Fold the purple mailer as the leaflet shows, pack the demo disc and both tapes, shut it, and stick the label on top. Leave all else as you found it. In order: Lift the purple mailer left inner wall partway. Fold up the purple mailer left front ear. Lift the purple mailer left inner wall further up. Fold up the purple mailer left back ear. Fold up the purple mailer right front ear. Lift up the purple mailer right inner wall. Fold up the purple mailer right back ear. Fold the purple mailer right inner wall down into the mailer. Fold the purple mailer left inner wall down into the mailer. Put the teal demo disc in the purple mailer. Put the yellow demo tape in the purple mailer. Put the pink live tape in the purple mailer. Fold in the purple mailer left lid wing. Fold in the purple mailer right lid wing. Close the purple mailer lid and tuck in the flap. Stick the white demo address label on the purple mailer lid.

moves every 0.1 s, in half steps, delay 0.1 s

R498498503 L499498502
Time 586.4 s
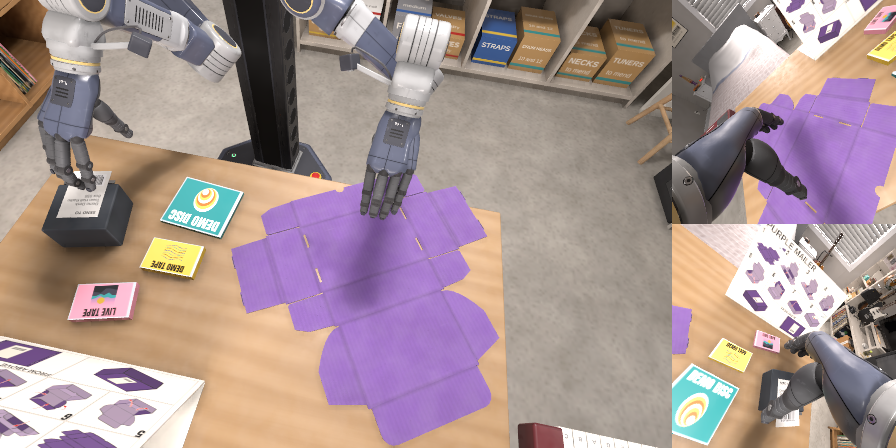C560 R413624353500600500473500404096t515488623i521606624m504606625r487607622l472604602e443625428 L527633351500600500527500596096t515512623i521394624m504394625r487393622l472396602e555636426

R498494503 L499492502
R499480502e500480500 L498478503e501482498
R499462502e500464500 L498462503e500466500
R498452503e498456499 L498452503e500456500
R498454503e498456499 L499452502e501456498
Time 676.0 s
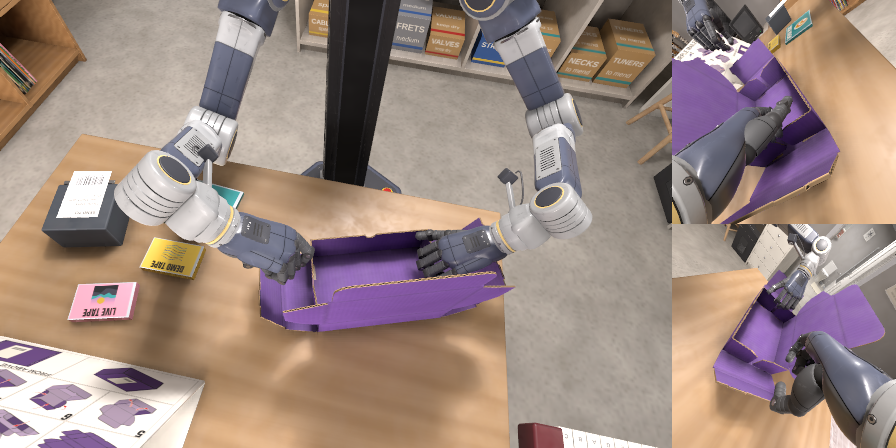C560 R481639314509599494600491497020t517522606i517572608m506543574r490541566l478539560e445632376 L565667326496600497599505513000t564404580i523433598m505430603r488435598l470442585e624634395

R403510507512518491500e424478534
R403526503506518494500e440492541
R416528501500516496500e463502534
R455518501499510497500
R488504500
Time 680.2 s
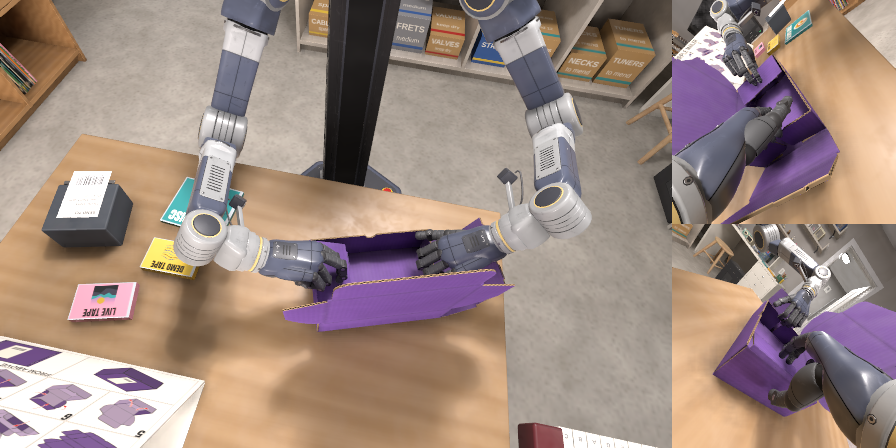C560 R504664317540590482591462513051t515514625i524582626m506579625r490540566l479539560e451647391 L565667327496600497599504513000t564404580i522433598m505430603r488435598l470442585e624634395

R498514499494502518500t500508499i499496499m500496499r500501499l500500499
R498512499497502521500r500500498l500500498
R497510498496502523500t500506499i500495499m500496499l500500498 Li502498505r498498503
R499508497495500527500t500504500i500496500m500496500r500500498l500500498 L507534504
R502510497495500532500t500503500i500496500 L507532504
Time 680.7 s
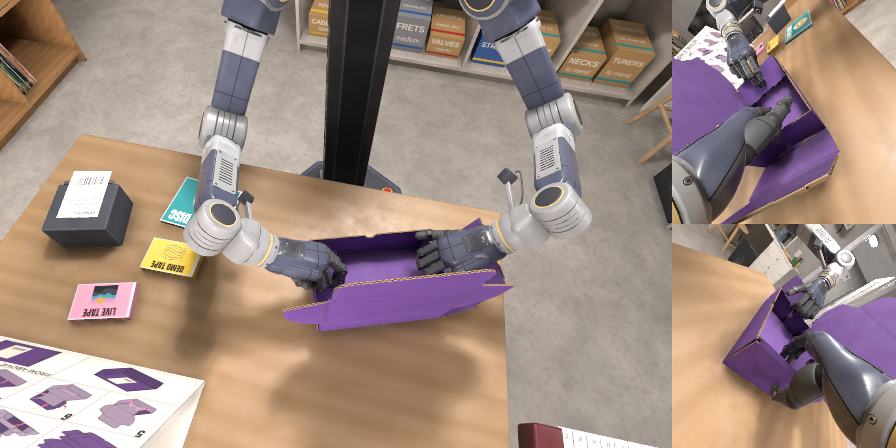C560 R502667317523594477597480513039t515523624i523578625m506576625r491540564l479539558e450646391 L565667327496600497599504513000t564404580i523433598m505430603r487435598l470442585e624634395

R505510499494500534500t500503500i500496500m500496500 L506528506
R507508500493500535500t500503500i500496500m500496500e494488483 L506522506r499499504
R504506500496500530500t500503500i500496500 L504518505507498492500i501498504
R503504499496500523500t500503500i500496500m500497500 L502514504r499500503
R500502500497500512500t500503500i500496500m500497500 L502514504
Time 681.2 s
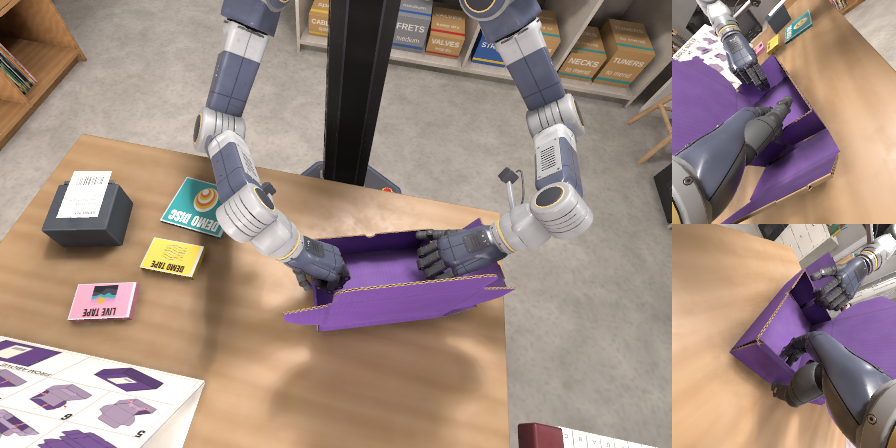C560 R502669316495596472599510514030t515527624i523573625m506571625r491541563l478539557e449644387 L565666327497600499599503513000t564404580i523432599m505430603r487435599l470442585e624633394

R497502501t500503500i500496500m500497500
R494500499t500503500i500496500m500496500 Li500499502
R494500499t500503499i500496499m500496499 Li500499501r500499502
R494500499t500503499i500495499m500495499 Lr500499501
R493500500 Li500499500
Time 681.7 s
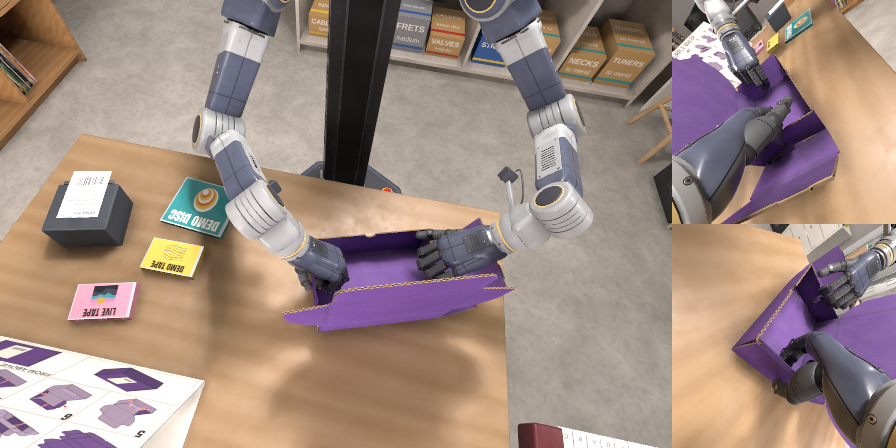C560 R502669316491595471598513514024t516531623i524571625m506569625r491541563l478539557e449643387 L565666327498600499599502513000t564404580i523432600m505430603r487436599l470442585e624633394

R491500499
R491500499501500498500 L502514504i499499500
R491500499 Lr500498502
hold
R494498499501502491500 Li500500501
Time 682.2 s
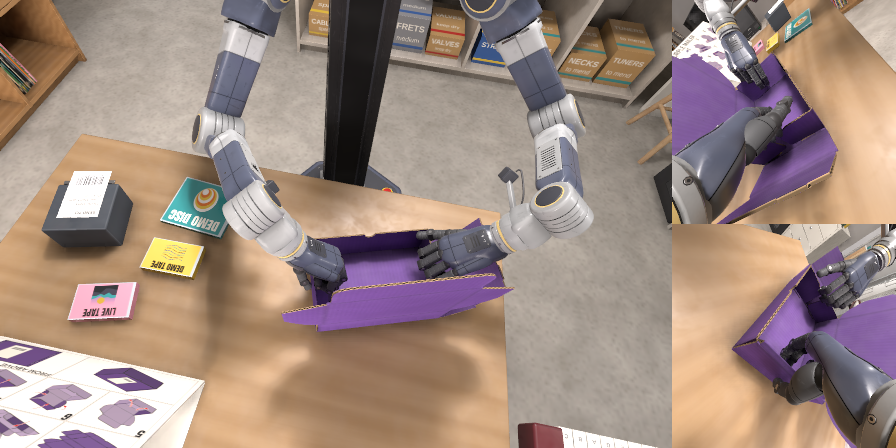C560 R501669316492595471598512514022t516532623i524570625m506568625r490541563l478539557e449643387 L565666327498600499599502513000t564404580i522432598m505430603r487435598l470442585e624633394

R489496498501502482500 Lr500499502
R489496498503500476500t500502500i499496500m500496499 Li500501500
R489496498504500474500 Lr501499502
R492496498502500480500
R494498499t500502500i500495499m500494499r499500499
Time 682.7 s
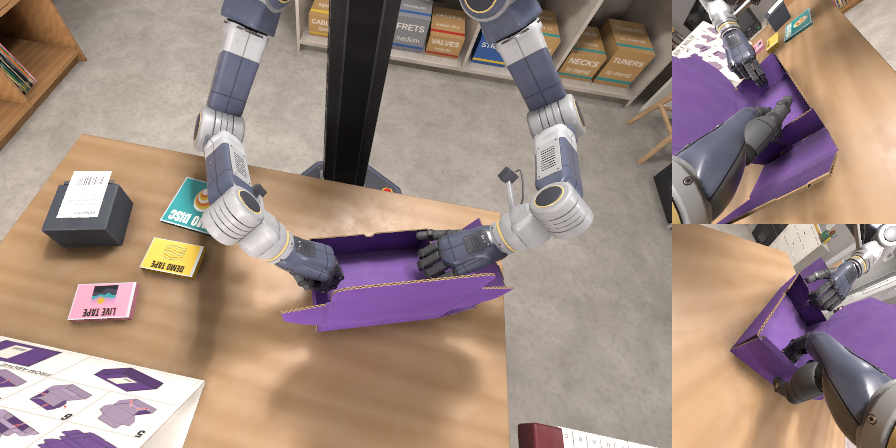C560 R501668316509596473599495514020t516534623i523570626m506568625r491541563l478539557e449645390 L565666327498600499599502514000t564404580i522433598m505430603r488435598l470442585e624633394

Rt500503499i500494499m500493498l501501499
Rt500505499i500493499 Li501499501
Rt500506498i499493498m499492497
Rt500507498i499492498m499492497r500501499l500500499
Rt500508497m499491497 Lr499500502
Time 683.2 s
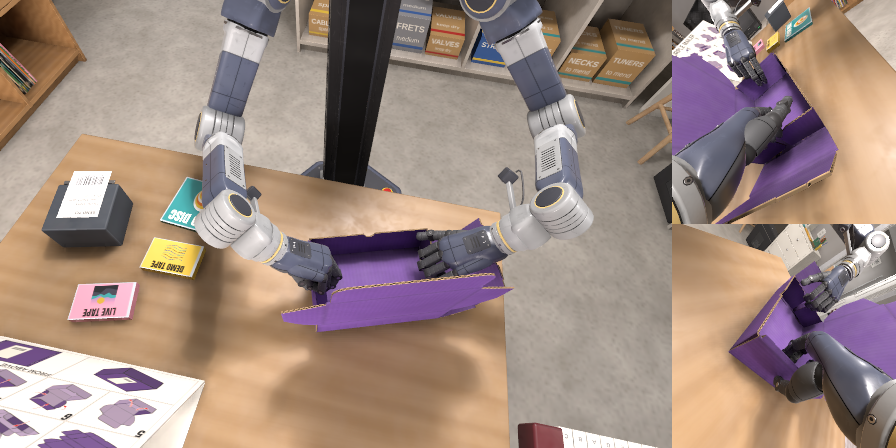C560 R501668316510596474599493514016t516536623i524568625m506566625r490541562l479540556e449645390 L565666326498600499599502514000t564404580i523433597m505430603r488435598l470442585e624633394

Rt501509497i499492498m500491497
Rt501509497i499491498m500491497r500500499
Rt501510497m500490497
Rt501511496r500500499l500500499
Rt502513496i499490498m499489496 Li500499502r499499501
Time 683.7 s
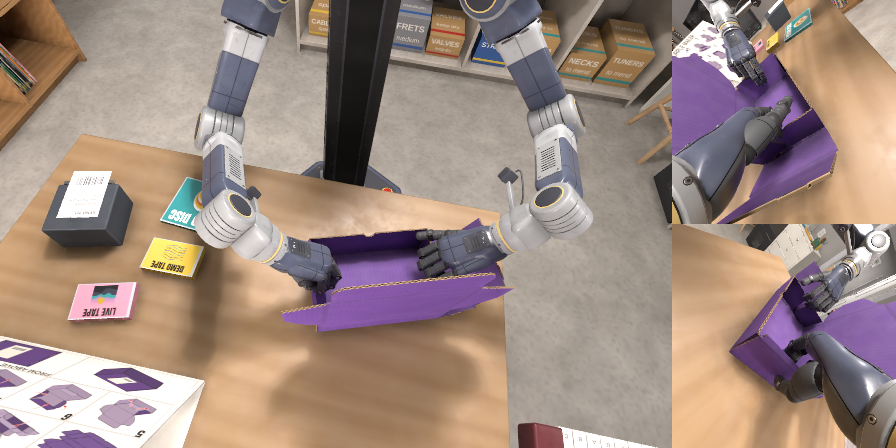C560 R500668316510596474599493514014t515537622i524566625m506565626r490541561l478540555e449645390 L565666327498600499599502514000t564404580i523433597m505430603r488436598l470442585e624633394

Rt502514495i499489497m499488495r500500499
Rt502515495l501501499
Rt502516494i498488496m500487495r500501499
Rt502517493r500501499
Rt502518493i498487496m499486494l500500499
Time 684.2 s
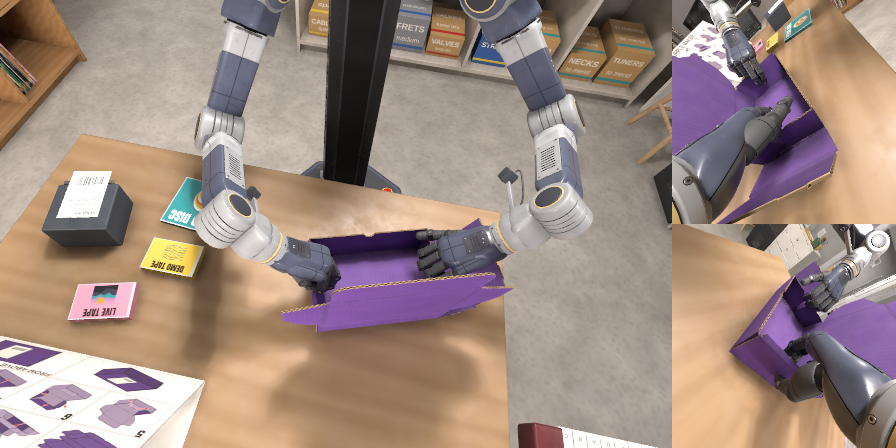C560 R500668316510596474599493514012t516538622i524565625m507564626r490542559l479541554e449645390 L565666327498600499599502513000t564404580i523433597m505430603r487435598l470442585e624633394

Rt502519492r500500499
hold
R500500500499500509500t503521491i498486495m500485493r500500499
R503502499499500521500
R504504500501502522500t504522490i498485495m499484493r500501499l500500499
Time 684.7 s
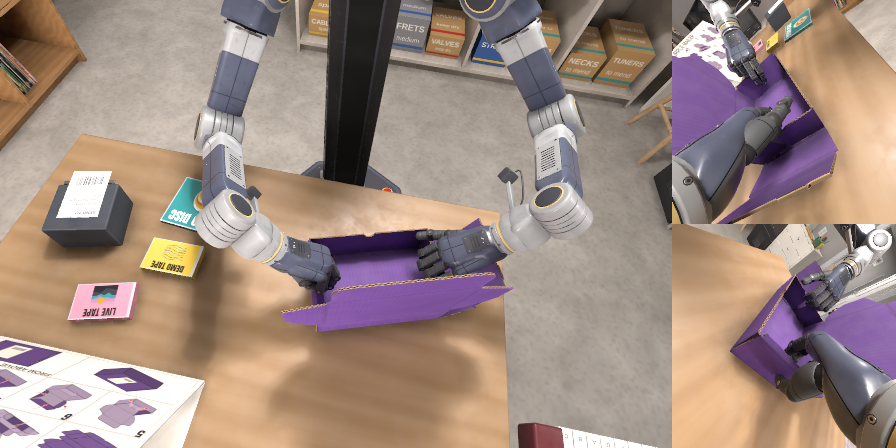C560 R500668316506596474599498514011t515538622i524565625m507564625r490542558l478541553e449644389 L565666327498600499599502513000t564404580i523433597m505430603r487435598l470442585e624633394

R504504500503502518500t503522490i498486496m499486494r500501498l500501499 Li500499503
R500504500504500500500t503521491i498488497m499487495l500501499
R494504499504500481500t503525489i498487496m499486494l500501499
R493502500503500479500t504527486i498486494m499485493 Lr500499502
R496504500506500490500t504527486i498485494m499484492
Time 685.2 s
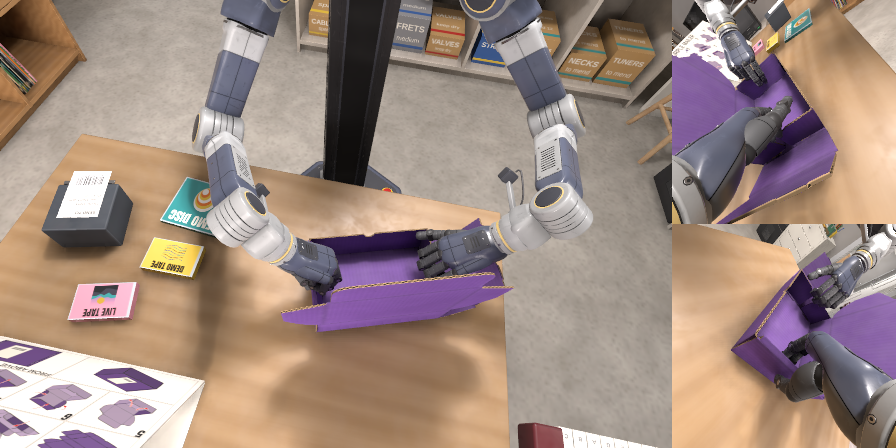C560 R500668316504597476599499513009t515539622i523563625m506563625r490543556l478542551e449644388 L565666327498600499599502514000t564404580i522433598m505430603r487435598l470442585e624633394

R503504499507500509500t504527487i498483494m499482492 Li500498502
R509504501506500525500t504525488
R507504500506500517500t505527487
R501504498508500498500t505528486 Lr500499501
R497504498511500481500t505529485
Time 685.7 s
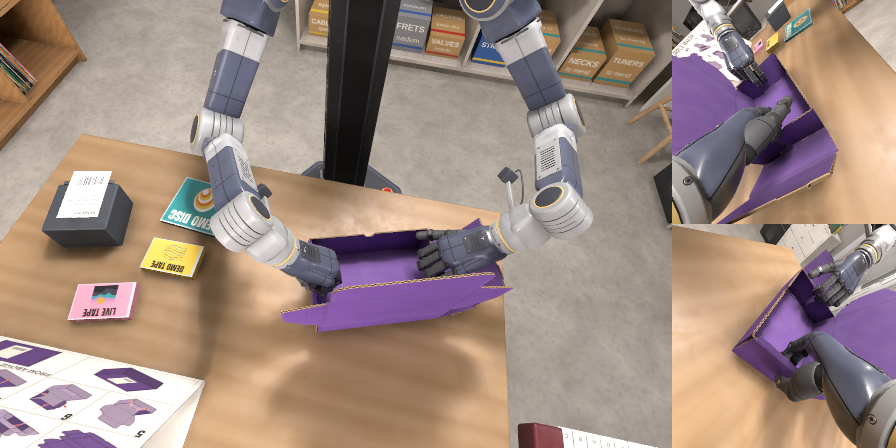C560 R500668316497598481599506514008t515538622i524562625m505561625r490543556l478542551e449641384 L565666327498600499599502514000t564404580i522432598m505430603r487435599l470442585e624633394

R494502499509500473500 Li501499502
R496502500506500478500
R498504499504502489500
R498504499 Li500499502
Lr499500500
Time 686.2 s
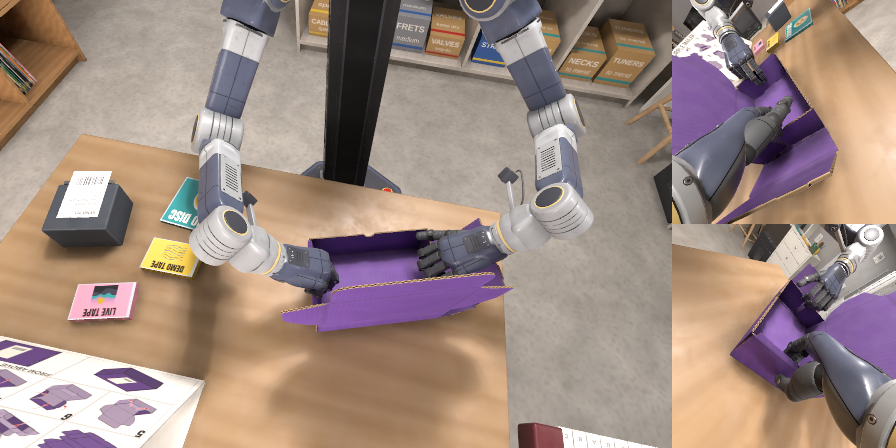C560 R500668316512598487599490514007t515538622i524561625m505561625r490543557l478542551e449642385 L565666327498600499599502514000t564404580i523432598m505430603r488435599l470442585e624633394

Rt504528486r500500499
R500504500504500498500t503522491i498489496m501487494
R501502498509500496500t503517493i498491497m501490495 Lr500500501
R501502498512500496500t502514495i498493498m501492496
R501502498512500496500t502512496i499494498m500493497
